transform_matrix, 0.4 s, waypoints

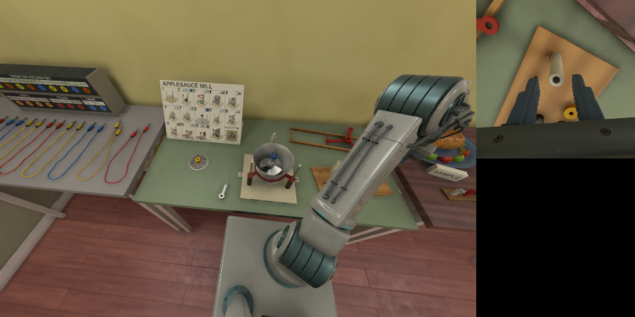R 451 -426 114, 0 1 -100, -73 -68 0, 36. Base. Camera -4 159 652, 58 7 -81, 12 -99 0
matrix: 0.681 -0.733 -0.004 0.451 -0.733 -0.681 0.006 -0.426 -0.007 -0.002 -1.000 0.114; gripper: 0.036
base: 0.000 0.000 0.000

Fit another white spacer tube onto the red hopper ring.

matrix: 0.674 -0.739 0.006 0.450 -0.739 -0.674 -0.001 -0.425 0.005 -0.004 -1.000 0.078
